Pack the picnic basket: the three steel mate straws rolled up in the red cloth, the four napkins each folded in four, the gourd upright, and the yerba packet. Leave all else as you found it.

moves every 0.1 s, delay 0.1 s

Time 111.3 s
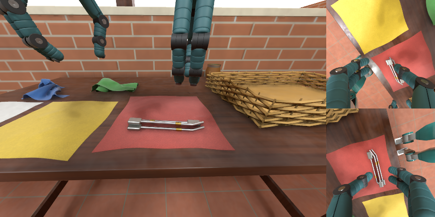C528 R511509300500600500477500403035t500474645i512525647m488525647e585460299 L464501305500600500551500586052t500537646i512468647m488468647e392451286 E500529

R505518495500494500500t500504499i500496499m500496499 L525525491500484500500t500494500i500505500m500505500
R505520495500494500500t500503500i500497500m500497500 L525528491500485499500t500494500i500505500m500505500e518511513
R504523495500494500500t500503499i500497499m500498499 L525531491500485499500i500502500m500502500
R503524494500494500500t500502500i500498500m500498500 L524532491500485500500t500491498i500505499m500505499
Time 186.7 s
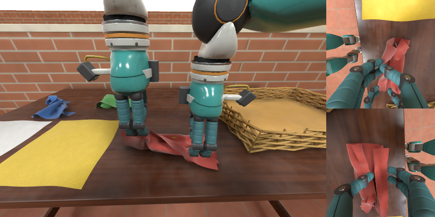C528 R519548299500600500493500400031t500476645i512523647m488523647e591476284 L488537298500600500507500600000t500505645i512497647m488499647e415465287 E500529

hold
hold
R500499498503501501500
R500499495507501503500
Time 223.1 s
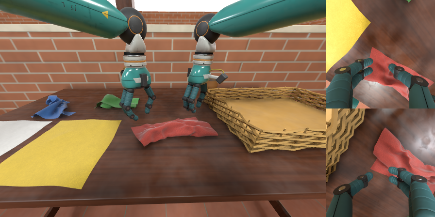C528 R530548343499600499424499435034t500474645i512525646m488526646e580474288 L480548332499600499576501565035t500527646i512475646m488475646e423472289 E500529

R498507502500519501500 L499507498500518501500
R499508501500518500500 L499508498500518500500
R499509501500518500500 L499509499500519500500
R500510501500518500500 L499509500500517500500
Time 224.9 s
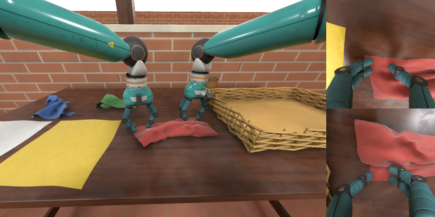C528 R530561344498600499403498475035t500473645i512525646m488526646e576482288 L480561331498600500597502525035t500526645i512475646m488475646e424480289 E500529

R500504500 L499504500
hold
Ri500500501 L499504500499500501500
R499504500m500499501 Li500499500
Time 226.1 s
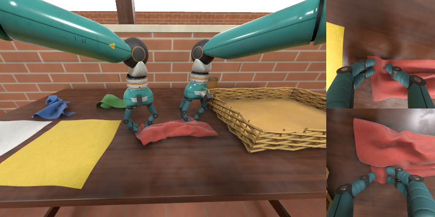C528 R529561344497600498403497475018t500483643i512517645m488519645e575482288 L480561331498600499597502525019t500517643i512482645m488482645e424480289 E500529

Rt500505499i500495499m500493499 L499502500t500493498i500505499m500505499
R501502501t500504499i500495499m500494499 L499502500500500501500t500495499m500504499
Rt500504499i500496500m500494499 Lt500496500i500504500m500504500
R500503500500500501500i500496500 L500503500499500501500
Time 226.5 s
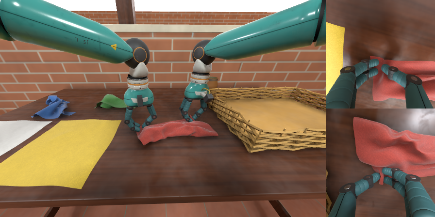C528 R529562344496600499403496475004t500491641i512510643m488512644e576483288 L480562331496600499597504525005t500510641i512489643m488488643e425480289 E500529

Rt500503500m500494499 Lt500496499i500503500m500503500
R501504500i500497500 L499504500t500496499i500503500m500504500
R501504500499500500500t500503499m500494499 Lt500496499i500503500
Rt500504499i500497500m500494499 L498505500500500501500t500495499i500503500m500503500
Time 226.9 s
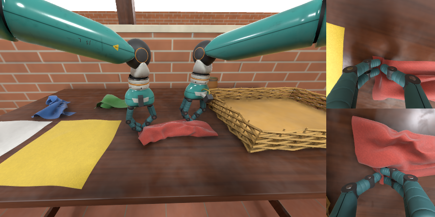C528 R529562344495600499403495475000t500493642i512507643m488510644e576483288 L480562331495600499597505525000t500508641i512492643m488491644e426480289 E500529

R502505501m500494499 L499505500499500502500
R502505501500500500500m500494499 Lt500495499i500503500m500503500
Rt500505498i500497499m500493499 L498504499m500504499
R502505500499501500500 Lt500495499i500503499
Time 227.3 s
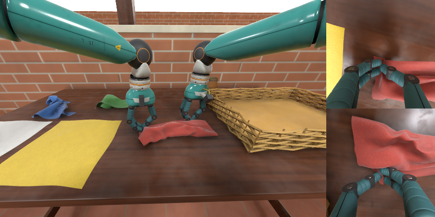C528 R529562344494600499404494474000t500493642i512506644m488510644e576483288 L480562331494600498597506525000t500507642i512494644m488493644e428480290 E500529

R502504500 Lt500494498i500503499m500504499
Ri500497499
Lt500494498i500503499m500504499
hold
Li500503499
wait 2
R502502500 L498502499i500503499
R502498500 L498499499t500493497
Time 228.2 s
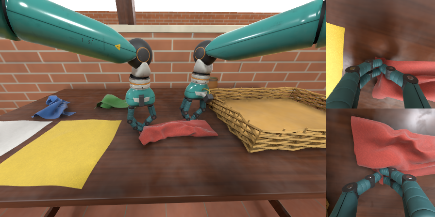C528 R529562344494600498403493475000t500493642i512506644m488509644e577483288 L480562331494600498597506525000t500506642i512496644m488494644e427480290 E500529

R502494499m500493498 L499494498m500504498
R502489498 L500489498i500503499
R500487498t500506498i500496499m500492497 L502488497500501500500m500504498
R499488496500501499500 L503489496500502499500t500495498m500504499
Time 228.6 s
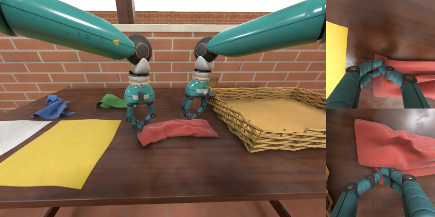C528 R530559343494600498403494475000t500494642i512506644m488507645e578482288 L480559330494600498597507525000t500503642i512496643m488496644e426478289 E500529

R500489495500502499500 L502490496500502499500
R501492496500502499500t500506498i500495498m500494498 L501493497500502499500t500503504i500499503m500499503
R500497498 Lt500502504m500500503
Lt500503503i500498502m500498502
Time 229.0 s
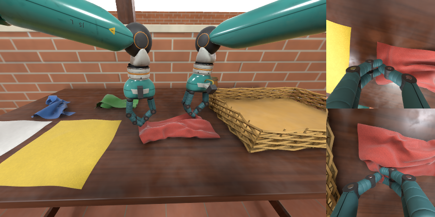C528 R530554342495600499403495477000t500494642i512506645m488507645e580479288 L481554329495600499597505522000t500504643i512496645m488495645e425476289 E500529

R500500500t500507497i500494498 L500500500t500497499i500503499m500504499
Lt500495498m500505498
Rm500493498 L501500502500501500500t500498498i500502499m500502498
L502501505500502500500t500504500i500497500m500497500
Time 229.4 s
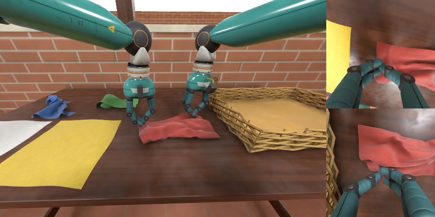C528 R530553342496600498403495477000t500494643i512506645m488507645e580478288 L481554329495600499597505522000t500504645i512496646m488496646e424475289 E500529

L503501507500503499500t500510501i500491501m500491501
Ri500493497m500493497 L504501508500503499500t500507501i500494501m500494501
L504501509500504499500t500510500i500490500m500490500
Rt500508497 L504501510501504499500t500504500i500496500m500496500
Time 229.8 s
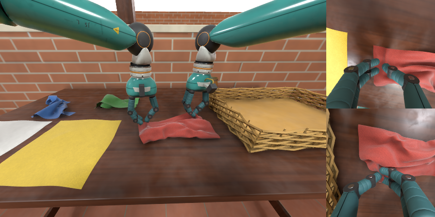C528 R530553342496600498403495477000t500494643i512506645m488506645e580478288 L483554332496600499598504518006t500512645i512489647m488489647e427476290 E500529

L505502509501505499500t500511500i500489500m500489500
L504503508500506498500t500504500i500495500m500495500
L503505506500506498500t500511500i500489500m500489500
Rm500492497 L502508504500505499500t500509500i500490500m500490500
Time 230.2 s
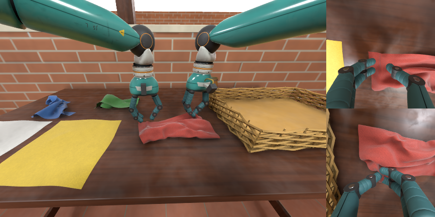C528 R530553342496600498403495478000t500494643i512506645m488506646e580478288 L484555336498600500600502509024t500521645i512480647m488480647e430477290 E500529

L501510502
L500510500
Rt500508496 L500508499
L500505500
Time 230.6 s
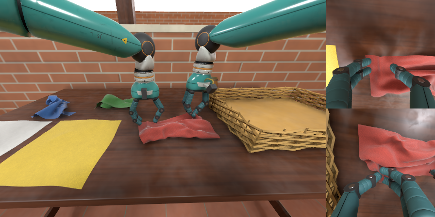C528 R530553342496600498403495478000t500494643i512506645m488506646e580479288 L485559337499600500600501506041t500530645i512471647m488471647e431479290 E500529

L500503500
hold
L500501500
hold
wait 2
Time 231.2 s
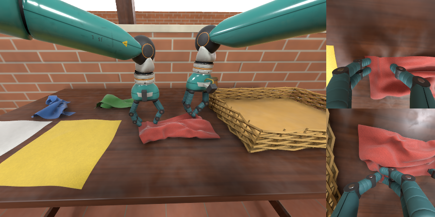C528 R530553342496600498403495478000t500494643i512506645m488506646e580479288 L485560337499600500600501506042t500530645i512471647m488471647e432480290 E500529

L500501500
L500503500
L500504500
L500504500
L500504500
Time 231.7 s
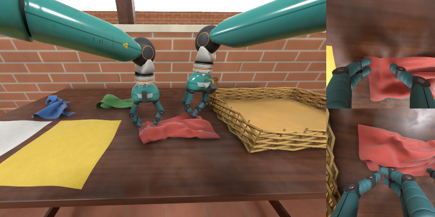C528 R530554342496600498403495478000t500494643i512506645m488506646e580479288 L485561337499600500600501506042t500530645i512471647m488471647e432481290 E500529

L500504500
L499505500
Lt500501500
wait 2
Li500501500
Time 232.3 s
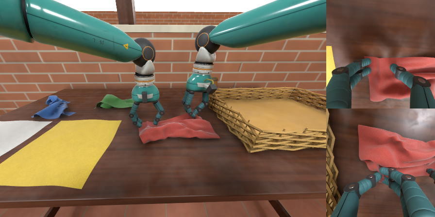C528 R530554342496600498403495478000t500494643i512506645m488506646e580479288 L485561337499600500600501506042t500530645i512471646m488471646e432481290 E500529

L500504500t500498500i500502500m500502500
L501504500t500493499i500506499m500506499
L502503500t500488497i500509498m500509498
L501503500t500487497i500510498m500510498
L501503500t500490498i500508499m500508499
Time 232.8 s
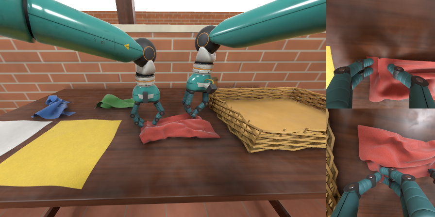C528 R530554342496600498403495477000t500494643i512506645m488506646e580479288 L485561337499600500600501506027t500522643i512477645m488477645e433481290 E500529

L502502500500500501500t500493498i500507499m500507499
L502503500t500494499i500506500m500506500
L502503500i500505500m500505500
L502503499t500496500i500504500m500505500
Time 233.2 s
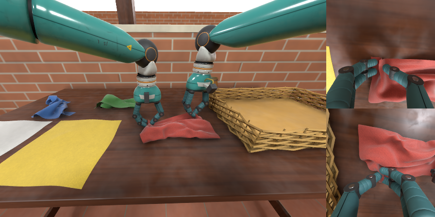C528 R530553342496600498403495477000t500494643i512506645m488506646e580479288 L486562337498600500600502506009t500512641i512486644m488486644e434481290 E500529

L502504499t500496500i500504500m500504500
L502504500500500501500t500496500i500504500m500504500
L502504500t500496499i500504500m500503500
L502504500t500497499i500503500m500503500
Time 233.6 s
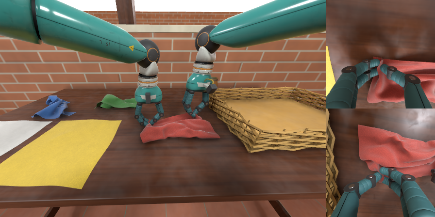C528 R530554342496600498403495477000t500494643i512506645m488506646e580479288 L487562337497600500600503506000t500507641i512491643m488491643e435481290 E500529

L502503500t500497499i500503500m500503500
L502504499t500497500
L502504499m500503500
L503504499500500501500t500497499i500503500
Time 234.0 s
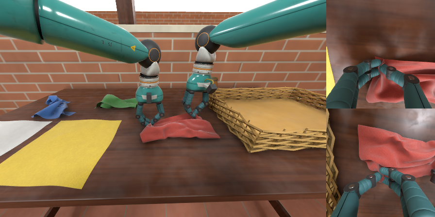C528 R530554342496600498403495478000t500494643i512506645m488506646e580479288 L487562337497600500600503506000t500506641i512493643m488492643e436482290 E500529

L503504500t500496499m500504500
hold
L501504499i500504499m500505499
L501504499t500496498
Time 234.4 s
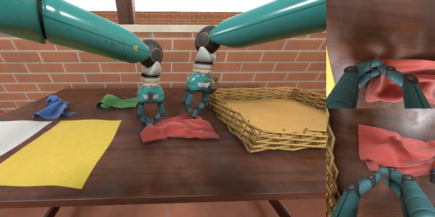C528 R530554342496600498403495478000t500494643i512506645m488506646e580479288 L488562338495600500600505506000t500505642i512493644m488492644e437481290 E500529

Lt500495498i500505499
hold
hold
Lm500506499
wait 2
R500498500 L501501499
R500495500 L501497498i500505498
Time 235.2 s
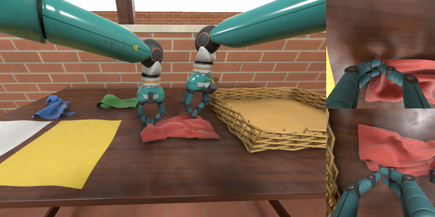C528 R530554342496600498403495477000t500494643i512506645m488506646e580479288 L488562338495600500600505506000t500506642i512493644m488493644e437481290 E500529

R500492498 L500492497t500494497m500506498
R500490496 L499487496i500505498
R500490495500502500500 L500487494499501499500
R500491493500503499500 L499488494
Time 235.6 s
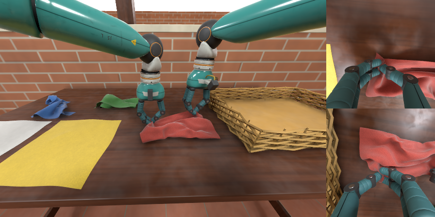C528 R530550341496600499403496478000t500494643i512506645m488506646e582477288 L488558336496600500600504506000t500506642i512494644m488493645e435479290 E500529

R501492492500504499500 L499489493500501499500
R501492491500505499500 L500489491500502499500
R501492489500505499500 L500490490
R502492489500504499500 L500490490499501499500
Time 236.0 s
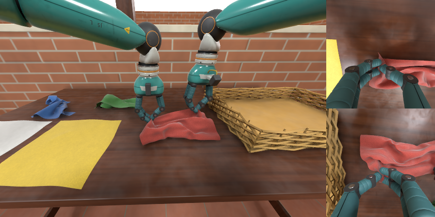C528 R530546337497600499401497484000t500494643i512506645m488506646e585474287 L488553333497600500600503504000t500506642i512494644m488493645e431476290 E500529

R502492489500504499500 L500491490499502498500
R502492489500504498500 L499491490
R501492489500504498500 L499491490500501499500
R502491490500504499500 L500490490500501499500
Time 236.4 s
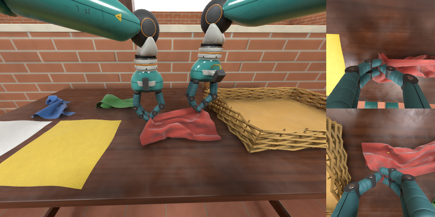C528 R531542333499600500401499490000t500494643i512506645m488506646e589472286 L488548329499600500600501502000t500506642i512494644m488493645e427473290 E500529

R502491490500504500500 L500490491499502499500
R501491489500503500500 L500489492
R501491490499503500500 L500489492500501500500
R501491490499503500500 L500489492500502500500
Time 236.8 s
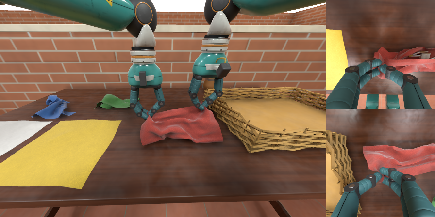C528 R531538328500600501400500495000t500494643i512506645m488507646e592469285 L488544325501600499600499500000t500506642i512494644m488493645e424471290 E500529

R501491490500503500500 L500490492
R501490490500503500500e506490497 L500490493500501500500
R500490490500503500500 L500489493500501501500
R500490491500503500500 L500489493500502501500
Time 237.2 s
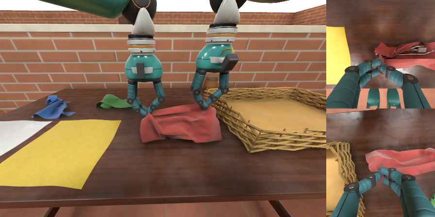C528 R532534323500600500400500500000t500494643i512506645m488507646e595466283 L488539321501600500600499498000t500506642i512494644m488493645e422468289 E500529

R501493492499503500500 L500492494
R501495494 L500494496
hold
R500499499
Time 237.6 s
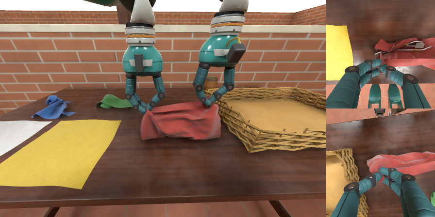C528 R532530320500600500400500504000t500494643i512506645m488507646e596464282 L488535319500600500600500496000t500506642i512494644m488493645e421465289 E500529

R500500500
hold
L500500500
R500499501 L500499501
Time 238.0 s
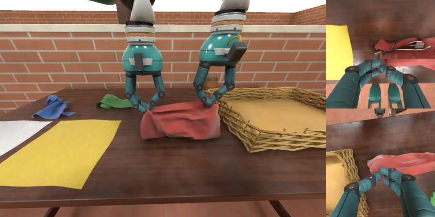C528 R532530320500600500400500504000t500494643i512506645m488507646e596464282 L488535319500600500600500496000t500506642i512494644m488493645e421465289 E500529

R500497502 L500497502
R500495503 L500495504
R500493504 L500494505
R500493505 L500493505
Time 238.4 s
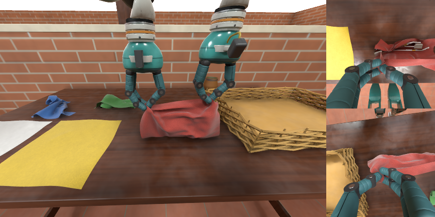C528 R532528321500600500400500504000t500494643i512506645m488507646e596463282 L488533320500600500600500496000t500506642i512494644m488493645e421465289 E500529

R500493505 L499493505
R501493504 L499494506
R501493504 L499494506
R501494504 L500493505
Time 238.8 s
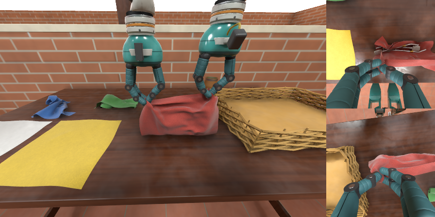C528 R532525323500600500400500504000t500494643i512506645m488507646e595462283 L488530322500600500600500496000t500506642i512494644m488493645e422463289 E500529

R500494504 L500493505
R500494504 L500495504
R500496503 L500497503
R500498501
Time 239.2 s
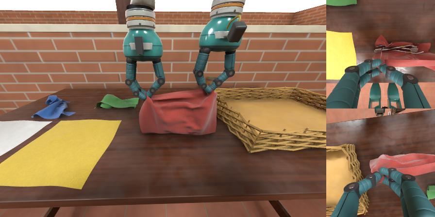C528 R532523325500600500400500504000t500494643i512506645m488507646e595461283 L488528324500600500600500496000t500506642i512494644m488493645e423462289 E500529

hold
hold
hold
hold
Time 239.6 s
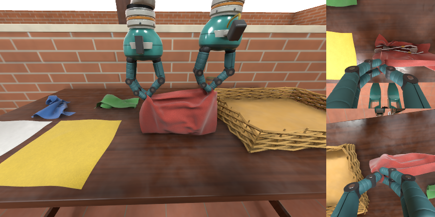C528 R532522325500600500400500504000t500494643i512506645m488507646e594460283 L488527325500600500600500496000t500506642i512494644m488493645e423462289 E500529

hold
R500500496 L499500497
R500501491 L499500492
R500502487 L500501487
R501503483 L500502485
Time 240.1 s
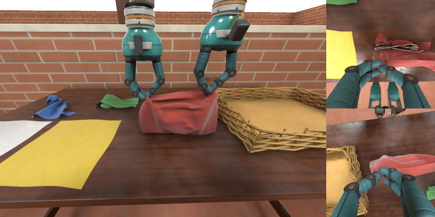C528 R532523322500600500400500504000t500494643i512506645m488507646e595460283 L488527322500600500600500496000t500506642i512494644m488493645e422462289 E500529

R501504482 L499503484
R500504482 L499504483
R500505482 L499505484
R500506482 L499505484
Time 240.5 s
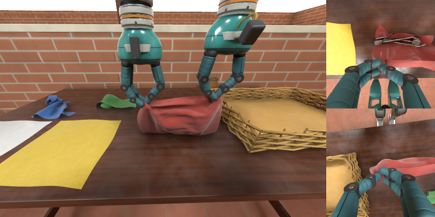C528 R532524314500600500400500504000t500494643i512506645m488507646e599461281 L488529315500600500600500496000t500506642i512494644m488493645e419462288 E500529

R500507482 L500506484
R500508483e505499497 L500507485
R500509484 L500508486
R500510485 L499508487
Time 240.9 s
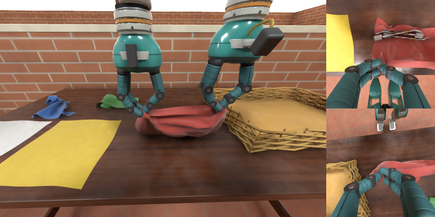C528 R532528306500600500400500504000t500494643i512506645m488507646e601461279 L488532308500600500600500496000t500506642i512494644m488493645e417463288 E500529

R500512485 L499509487
R500512485 L500511487
R500512486 L500511488
R500513487 L500511489
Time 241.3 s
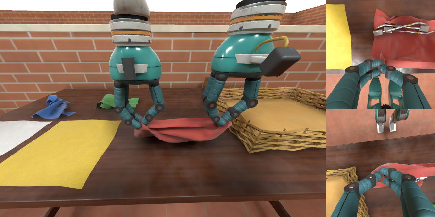C528 R532533300500600500400500504000t500494643i512506645m488507646e603464278 L488536303500600500600500496000t500506642i512494644m488493645e416465288 E500529

R500515488 L500512490
R500515488 L500513489
R500515489 L500513490
R501515490 L500513490
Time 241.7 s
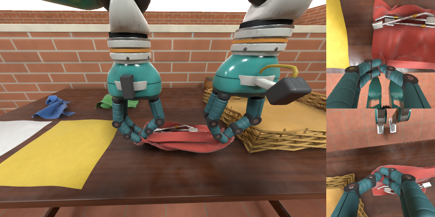C528 R532539294500600500400500504000t500494643i512506645m488507646e604467278 L488542298500600500600500496000t500506642i512494644m488493645e416468287 E500529

R501516490 L500513491
R500517490 L500514491
R500517491 L500515492
R500516492 L500515492
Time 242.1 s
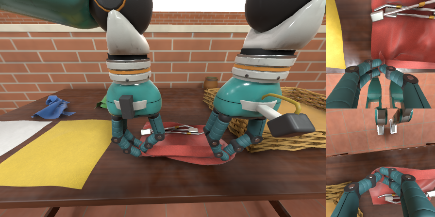C528 R532546290500600500400500504000t500494643i512506645m488507646e605471277 L488548294500600500600500496000t500506642i512494644m488493645e416472287 E500529

R501517493 L500514493
R501518493 L500514493e501506500
R500517493 L501515493e501506500
R500516494 L501515494
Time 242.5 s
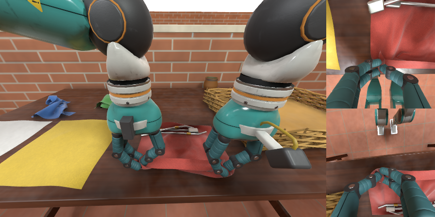C528 R532554287500600500400500504000t500494643i512506645m488507646e605476277 L488554291500600500600500496000t500506642i512494644m488493645e416475287 E500529

R501514495 L500513496
R501510497 L500509497
R501505499 L500504498
R500502499
